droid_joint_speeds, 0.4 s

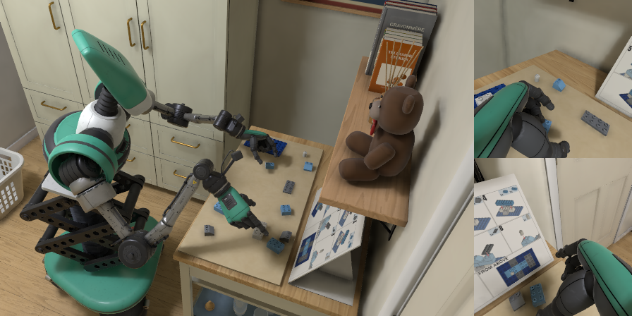R joints 59 28 -12 116 3 -104 92, 651 -285 153, 63 24 -73, 35 -94 -1, 72, tips 15 -12 123, 15 106 124, 6 44 75, -10 40 66, -21 39 60. L joints 60 32 -38 111 15 -73 100, 680 92 72, 48 -57 -67, -79 -61 -4, 36, tips 15 -12 124, 15 -82 125, 6 -44 74, -10 -40 65, -22 -40 58. Torso joints 93. Base. Camera 602 -1080 1057, -3 76 -65, 100 7 5

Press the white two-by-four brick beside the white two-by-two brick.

[0.01, 0.00, 0.00, 0.00, 0.00, -0.01, 0.00, 0.25, 0.000, 0.000, 0.000, 0.000, 0.000, 0.000, 0.000, 0.000, 0.000, 0.000, 0.000, 0.000, 0.000, 0.000, 0.000, 0.27, -0.29, -0.21, -0.39, 0.53, 0.39, -0.58, 0.62, 0.000, 0.000, 0.000, 0.000, 0.000, 0.000, 0.000, 0.000, 0.000, 0.000, 0.000, 0.000, 0.002, 0.003, 0.002, -0.002, 0.000, 0.000, 0.000]
